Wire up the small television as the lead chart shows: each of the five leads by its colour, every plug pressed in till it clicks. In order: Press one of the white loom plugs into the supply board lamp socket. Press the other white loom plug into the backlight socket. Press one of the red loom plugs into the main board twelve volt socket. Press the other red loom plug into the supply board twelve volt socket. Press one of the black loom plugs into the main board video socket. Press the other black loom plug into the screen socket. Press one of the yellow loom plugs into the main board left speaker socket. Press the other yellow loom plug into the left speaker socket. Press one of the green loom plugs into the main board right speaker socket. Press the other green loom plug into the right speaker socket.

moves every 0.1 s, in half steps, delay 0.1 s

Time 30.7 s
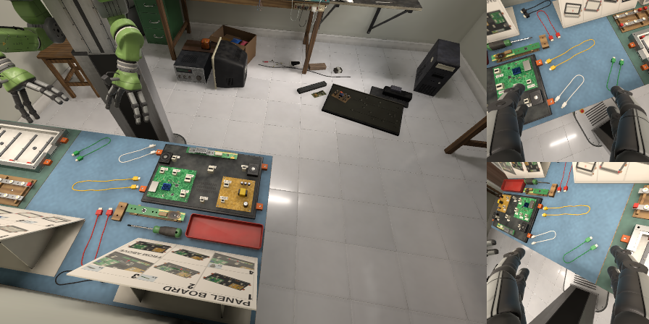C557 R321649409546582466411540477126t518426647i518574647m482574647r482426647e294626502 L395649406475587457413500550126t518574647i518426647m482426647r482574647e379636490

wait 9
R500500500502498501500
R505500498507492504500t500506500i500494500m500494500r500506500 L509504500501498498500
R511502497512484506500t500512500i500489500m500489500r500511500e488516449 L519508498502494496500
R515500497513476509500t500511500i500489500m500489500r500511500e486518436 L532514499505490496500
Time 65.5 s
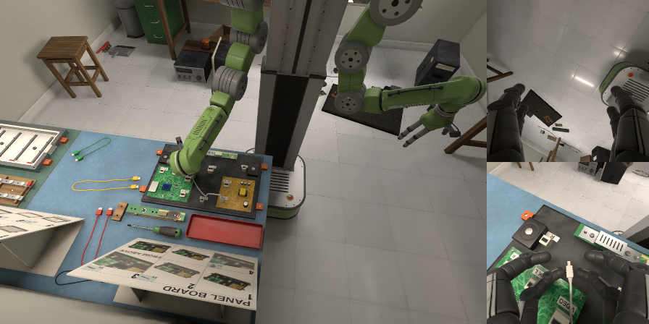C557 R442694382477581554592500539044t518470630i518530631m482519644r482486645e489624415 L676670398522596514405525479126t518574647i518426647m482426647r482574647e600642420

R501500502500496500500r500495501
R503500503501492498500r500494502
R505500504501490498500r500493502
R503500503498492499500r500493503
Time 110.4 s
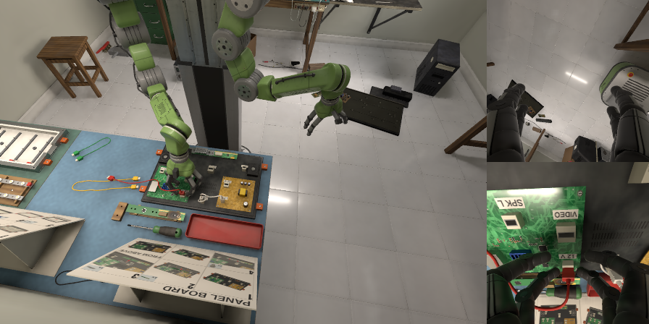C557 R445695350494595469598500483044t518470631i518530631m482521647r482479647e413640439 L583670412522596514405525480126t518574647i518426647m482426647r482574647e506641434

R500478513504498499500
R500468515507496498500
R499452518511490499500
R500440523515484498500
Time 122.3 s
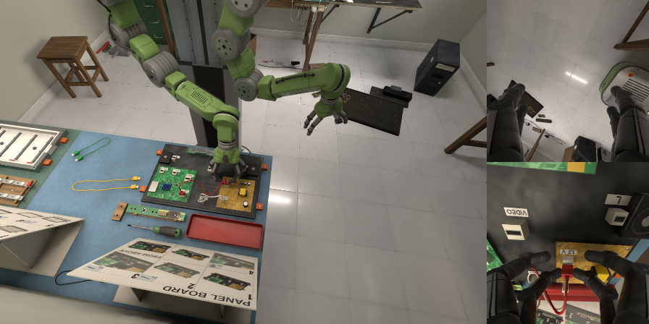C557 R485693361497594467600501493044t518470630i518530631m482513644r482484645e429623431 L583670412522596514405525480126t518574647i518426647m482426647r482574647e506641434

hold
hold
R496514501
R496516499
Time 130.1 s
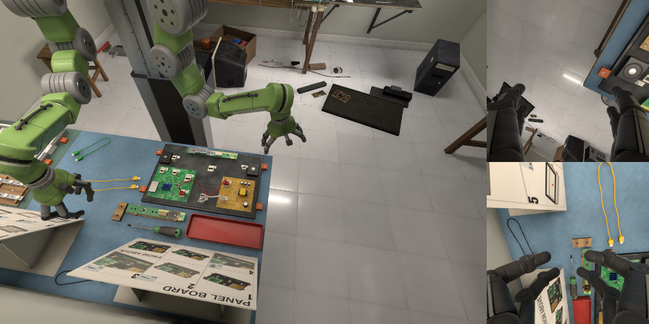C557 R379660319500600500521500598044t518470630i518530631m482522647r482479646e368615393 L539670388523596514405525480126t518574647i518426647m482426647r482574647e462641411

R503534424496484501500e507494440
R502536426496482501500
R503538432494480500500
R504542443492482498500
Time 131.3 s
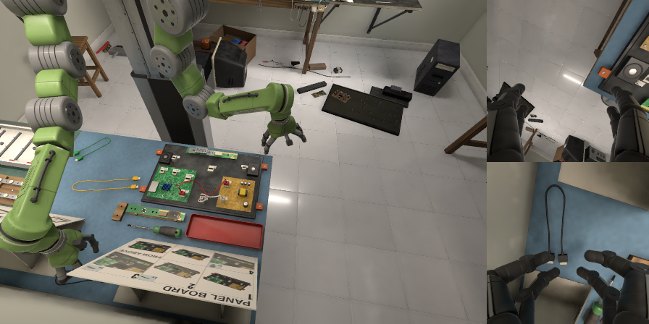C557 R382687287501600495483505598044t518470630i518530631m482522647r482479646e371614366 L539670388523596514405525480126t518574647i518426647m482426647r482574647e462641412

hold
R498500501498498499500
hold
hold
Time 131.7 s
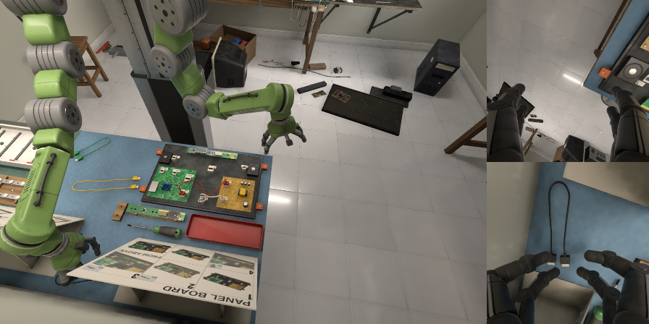C557 R383688286501600493481507598044t518470630i518530631m482522647r482479646e371614366 L539670388523596514405525480126t518574647i518426647m482426647r482574647e462641412

R496510501502502501500e500476485
R490524497506502502500
R487538494508502502500
R486542492508502502500
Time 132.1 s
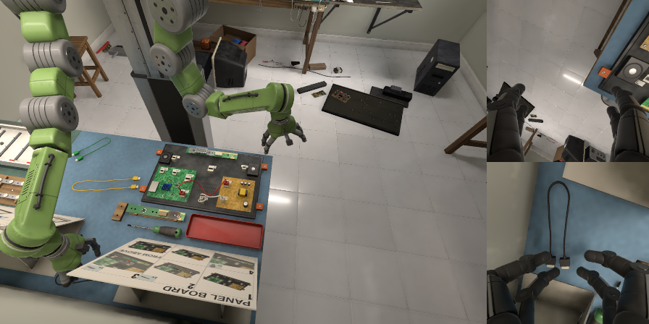C557 R382691286501600495482505598044t518470630i518530631m482522647r482479646e371610363 L539670388523596514405525480126t518574647i518426647m482426647r482574647e462640412

R489532495e501446446
R494516500502500501500
Re500476485
R499498504
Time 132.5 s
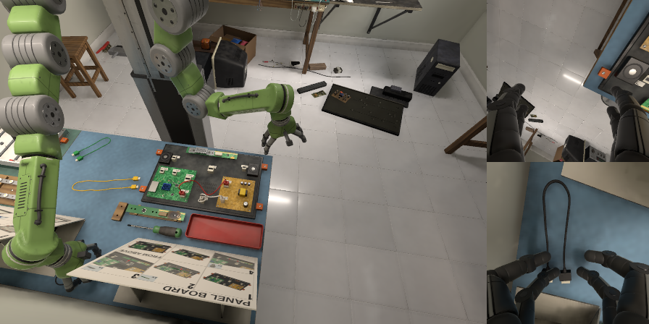C557 R380698284500600500483500598044t518470630i518530631m482522647r482479646e372601353 L539670388523596514405525480126t518574647i518426647m482426647r482574647e462640412

hold
hold
hold
hold
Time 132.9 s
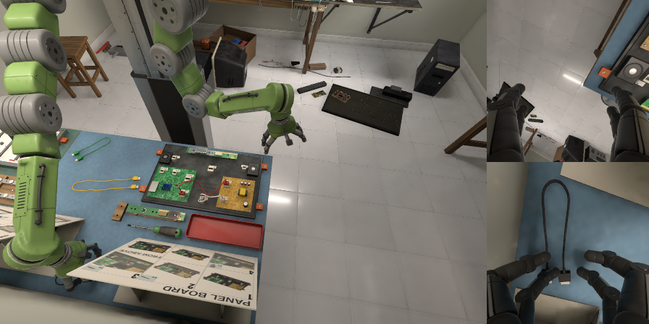C557 R380698284500600500483500598044t518470630i518530631m482522647r482479646e372600353 L539670388523596514405525480126t518574647i518426647m482426647r482574647e462640412

R497496503 L499500502
Re498498499 L499508502e502510499
Re498500499 L497516503e502520499
Re498504501 L497524503e498520499
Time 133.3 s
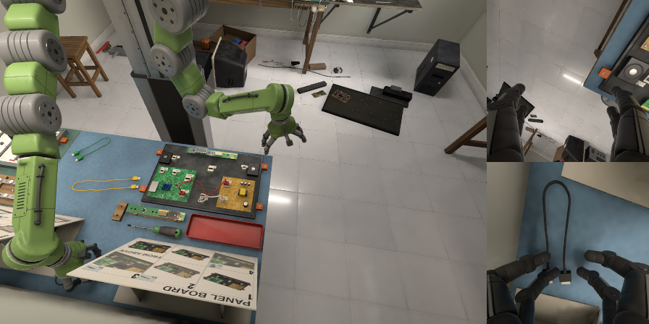C557 R380698284500600500483500598044t518470630i518530631m482522647r482479646e372599352 L539671388523596514405525480126t518574647i518426647m482426647r482574647e462641412

Re499508504 L499522502e498512501
Re498506501 Le500506500
L498502501e502512499
Re498510506 L498504501e502514499
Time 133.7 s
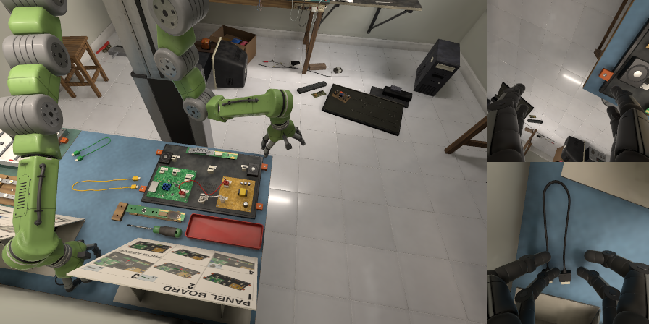C557 R380698284500600500483500598044t518470630i518530631m482522647r482479646e372600353 L539675388522596514405525480126t518574647i518426647m482426647r482574647e461644412

L498508501e502512499
L499508504e500508500
R499498504 Le500506500
L499502502
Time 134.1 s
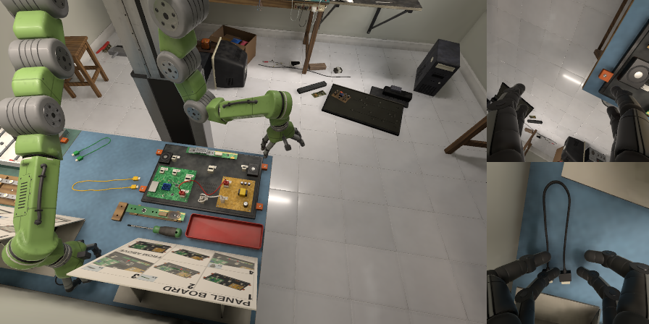C557 R380698284500600499483500598044t518470630i518530631m482522647r482479646e372602354 L539676388523596514405525480126t518574647i518426647m482426647r482574647e462647412

hold
hold
hold
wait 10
R499502504
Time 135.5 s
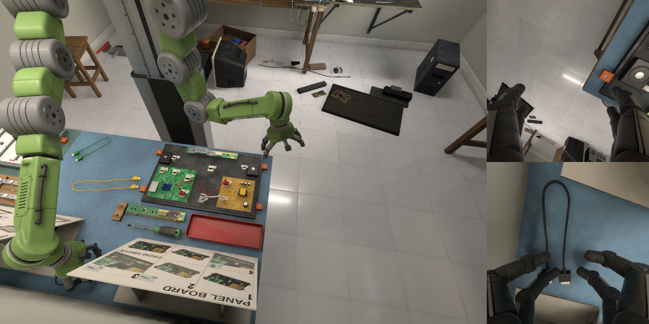C557 R380698284500600500483500598044t518470630i518530631m482522647r482479646e372602354 L539677388523596514405525480126t518574647i518426647m482426647r482574647e462647412

R499508504
R497512503e498510499
R496514505501500498500e498514499 Le502502499
R497510512e496526513
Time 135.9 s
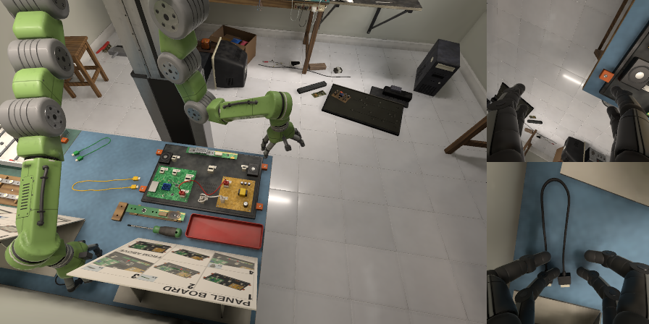C557 R380700284500600500483500598044t518470630i518530631m482522647r482479646e372603354 L539677388523596514405525480126t518574647i518426647m482426647r482574647e462647412

R496502520e496538530
R494500527 Le500502500
R496498528
R502498515
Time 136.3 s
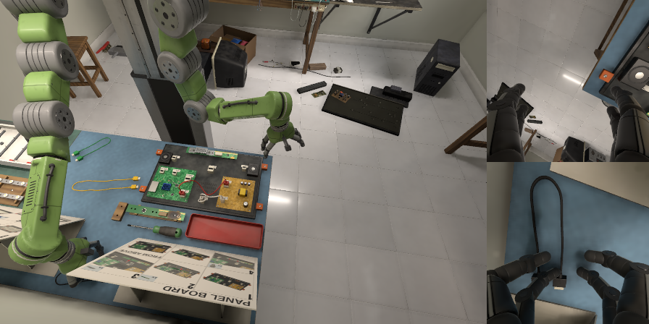C557 R379701288500600500483500598044t518470630i518530631m482521646r482479646e371611359 L539677388523596514405525480126t518574647i518426647m482426647r482574647e462647412

R506498500
R507498491
R507498491
hold
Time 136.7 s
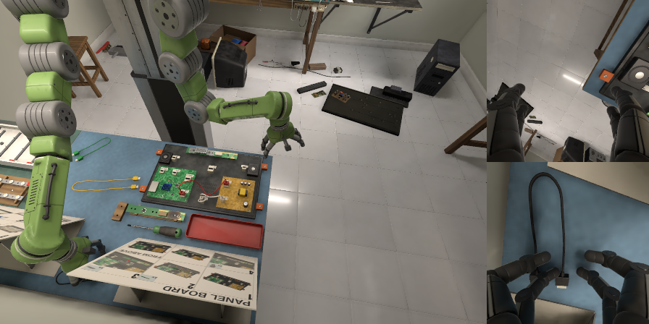C557 R380701288500600500483500598044t518470630i518530631m482521647r482479646e371612360 L539677388523596514405525480126t518574647i518426647m482426647r482574647e462647412

hold
R499498504
hold
hold
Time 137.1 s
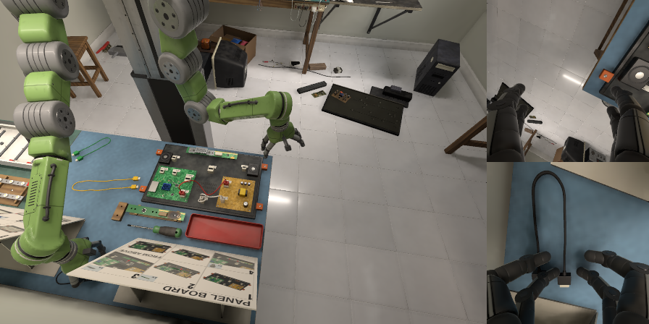C557 R381701287500600500483500598044t518470630i518530631m482521647r482479646e371610359 L539677388523596514405525480126t518574647i518426647m482426647r482574647e462647412

R500498500500502500500
R505498497500504500500
R511498497499504502500
R515498500499504502500
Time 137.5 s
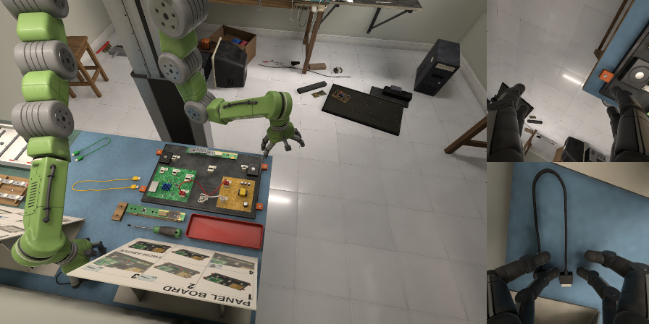C557 R381701287500600500484500599044t518470630i518530631m482521647r482479646e372609357 L539677388523596514405525480126t518574647i518426647m482426647r482574647e462647412

R513498504
R512498503
Rr500499501
hold
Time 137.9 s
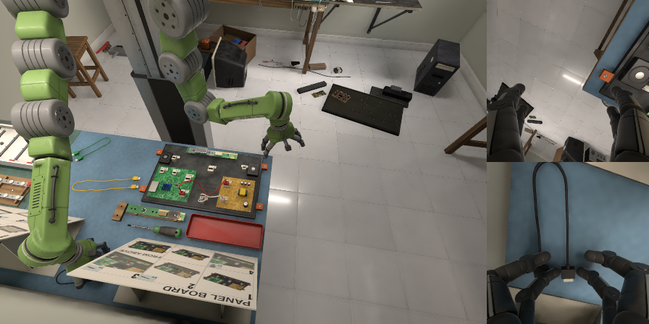C557 R385701286499600500486500599044t518470630i518530631m482521647r482479646e374607356 L539677388523596514405525480126t518574647i518426647m482426647r482574647e462647412

hold
Rr500499500
hold
R496498505e497514510
Re497516510
R498498506
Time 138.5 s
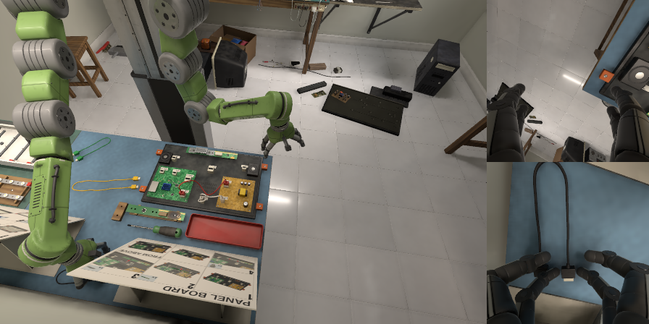C557 R385701286499600500486500599044t518470630i518530631m482521647r482479647e374608356 L539677388523596514405525480126t518574647i518426647m482426647r482574647e462647412

hold
hold
Rm500492500r500501500
Rm500481493r500499500
Rm500481493r500513499
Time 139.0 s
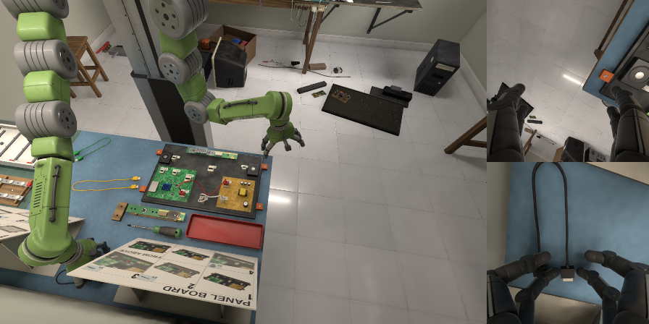C557 R385701286499600500486500599044t518470630i518530631m482520647r482478647e374609357 L539677388523596514405525480126t518574647i518426647m482426647r482574647e462648412

Rm500482492r500519493
Rm500482491r500519493
hold
hold
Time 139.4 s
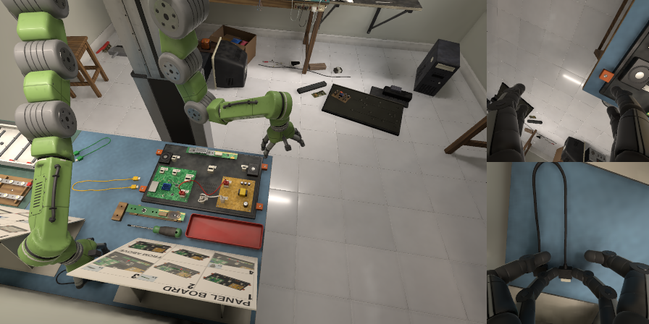C557 R385701286499600500486500599044t518470630i518530631m482512644r482478647e374609357 L539677388523596514405525480126t518574647i518426647m482426647r482574647e462648412

hold
hold
hold
hold
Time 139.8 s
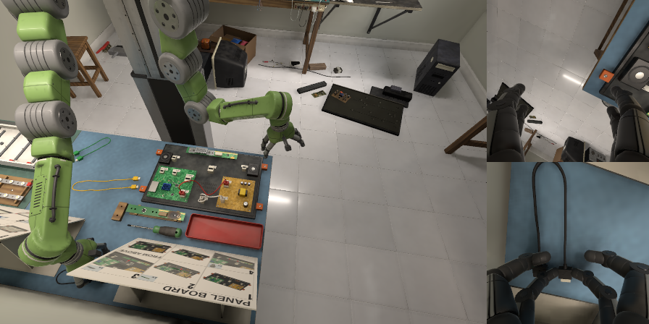C557 R385701286499600500486500599044t518470630i518530631m482511644r482478647e374609357 L539677388523596514405525480126t518574647i518426647m482426647r482574647e462648412

R497492503499502498500
R496484505499506496500
R496472507500512492500e490504512
R495458511501518490500
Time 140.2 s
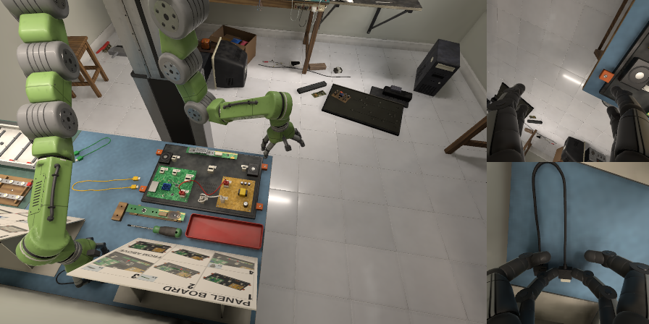C557 R384700287501600500488500599044t518470630i518530631m482511644r482478647e373611359 L539677388523596514405525480126t518574647i518426647m482426647r482574647e462648412

R490440520502522486500
R485430531501526484500
R480414542499530481500
R474408553500530479500
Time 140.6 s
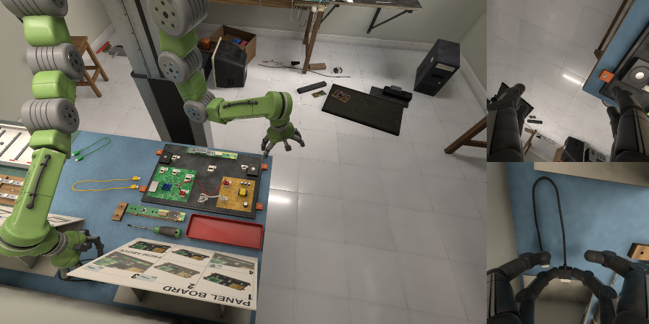C557 R383688290510599499503501600044t518470630i518530631m482511644r482478647e369615367 L539677388522596514405525480126t518574647i518426647m482426647r482574647e462647412

R470404560500530479500
R467404563499532481500
R464406569499532481500
R461408572497530480500
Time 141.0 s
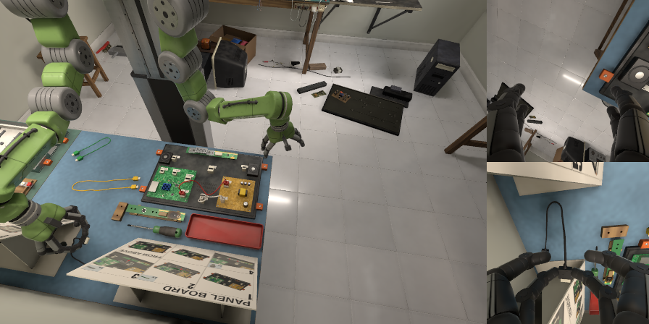C557 R379671300522597493523502597044t518470630i518530631m482511644r482478647e363617383 L539677388523596514405525480126t518574647i518426647m482426647r482574647e462647412

R460414574497528480500
R461422572497528482500
R464434562496524484500
R471448550497520489500e495502546
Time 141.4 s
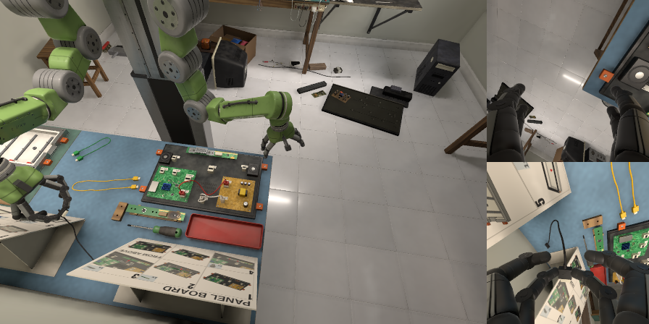C557 R370650316533593481547501588044t518470630i518530631m482511644r482478647e359615401 L539677388523596514405525480126t518574647i518426647m482426647r482574647e462647412

R479464536498514493500e496510528
R487478523500508494500e498506516
R493488510
hold
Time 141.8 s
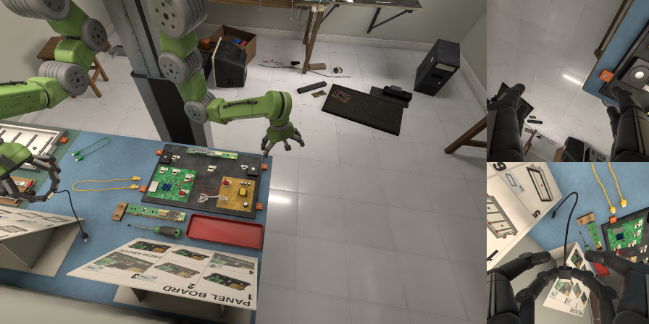C557 R366642324536590475556501583044t518470630i518530631m482511644r482478647e358616409 L539677388523596514405525480126t518574647i518426647m482426647r482574647e462648412

R499500502
hold
hold
hold
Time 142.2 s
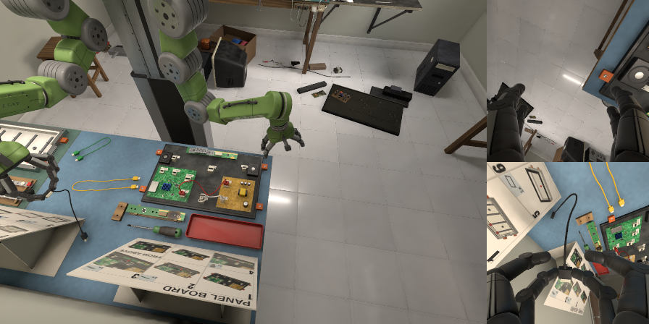C557 R365641324536590475556500583044t518470630i518530631m482511644r482478647e358615409 L539677388523596514405525480126t518574647i518426647m482426647r482574647e462647412

R499500502
hold
hold
R501500502
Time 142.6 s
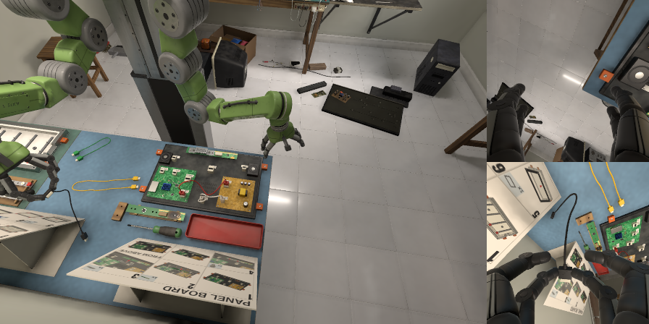C557 R366641324537590475556500583044t518470630i518530631m482511644r482478647e358615409 L539677388523596514405525480126t518574647i518426647m482426647r482574647e462648412

hold
hold
hold
R498496501 L499496502
R498484501e500488500 L499484502e498482501
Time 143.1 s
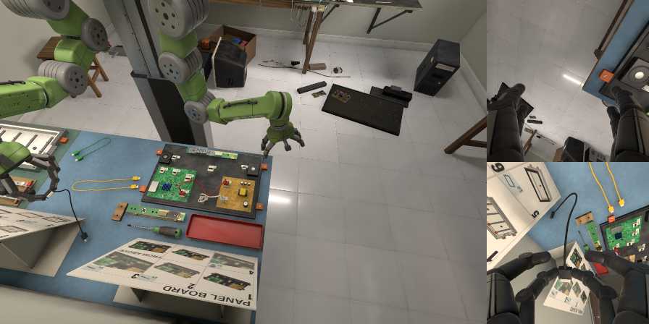C557 R366641324537590475556500583044t518470630i518530631m482511644r482478647e358616409 L539677388523596514405525480126t518574647i518426647m482426647r482574647e462648412

R499468502e500470500 L499468502e498464501
R499452502e500454500 L499454502e498452501
R499448504e500450500 L499448504e500452500
R499446504e500450500 L499448504e500452500
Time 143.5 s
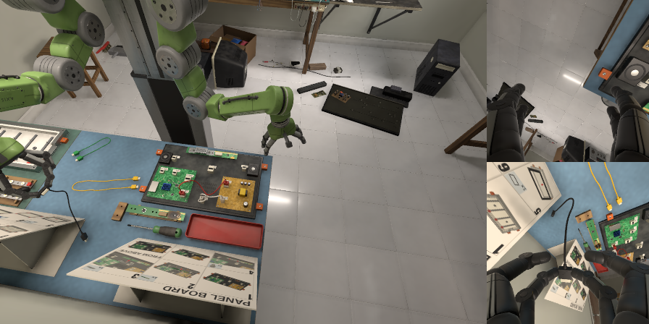C557 R366635324537590475556500583044t518470630i518530631m482511644r482478647e358610409 L539671388523596514405525480126t518574647i518426647m482426647r482574647e462641412

R499454502e499456502 L499454502e500454500
R499468502e501466502 L499468502e498464501
hold
hold
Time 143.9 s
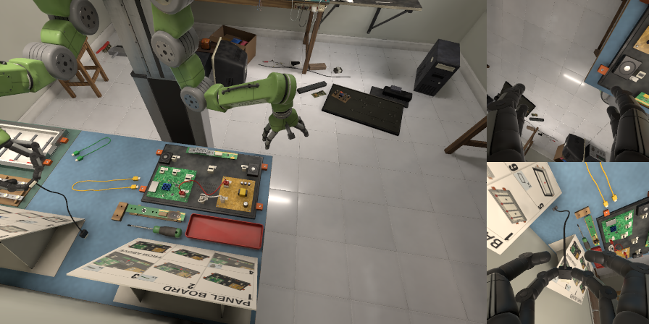C557 R366626324537590475556500583044t518470630i518530631m482511644r482478647e358600409 L539662388523596514405525480126t518574647i518426647m482426647r482574647e462632412

hold
hold
hold
hold
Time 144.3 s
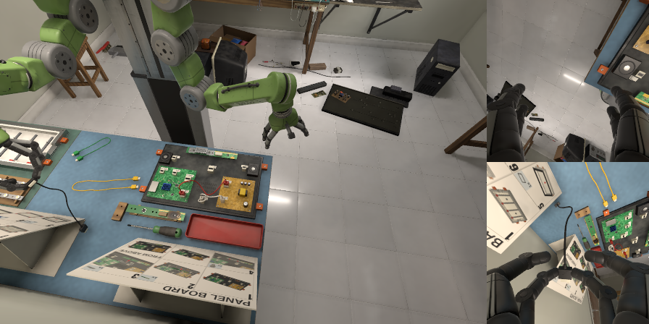C557 R366626324537590475556500583044t518470630i518530631m482511644r482478647e358600409 L539661388523596514405525480126t518574647i518426647m482426647r482574647e462632412

hold
R499498502
hold
hold
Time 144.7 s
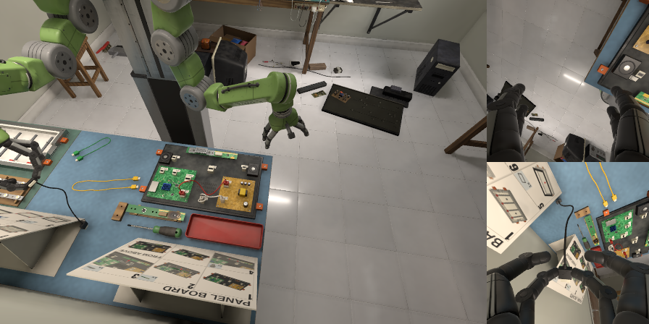C557 R366626324537590475556500583044t518470630i518530631m482511644r482478647e358600409 L539661388523596514405525480126t518574647i518426647m482426647r482574647e462632412

hold
hold
hold
hold
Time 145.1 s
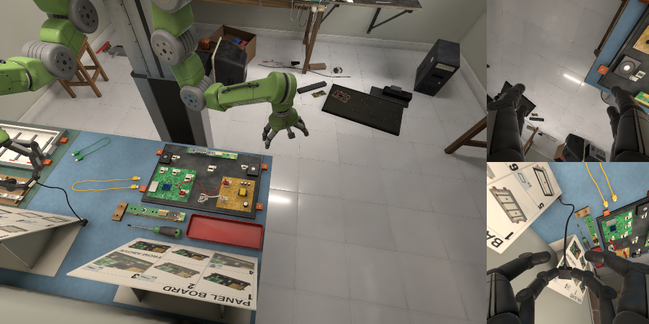C557 R366626324537590475556500583044t518470630i518530631m482511644r482478647e358600409 L539661388523596514405525480126t518574647i518426647m482426647r482574647e462632412

hold
hold
hold
hold
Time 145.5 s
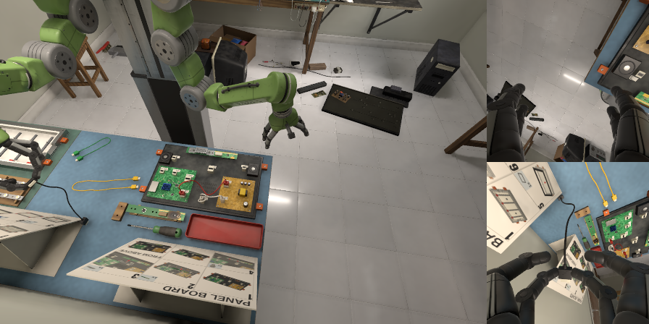C557 R366626324537590475556500583044t518470630i518530631m482511644r482478647e358600409 L539661388523596514405525480126t518574647i518426647m482426647r482574647e462632412

hold
hold
hold
hold
